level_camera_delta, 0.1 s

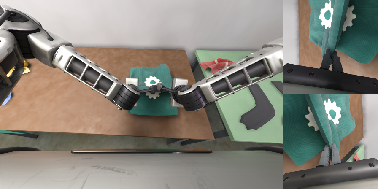R 151 394 274, 3 75 66, 7 -66 75, 7. L -36 394 277, 3 75 66, -4 66 -75, 7. Base. Head 0 58. Camera 1336, 0 85 53, 100 0 0

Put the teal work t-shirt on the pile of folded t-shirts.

R499524479496500500498 L499524479496500500499 E500500
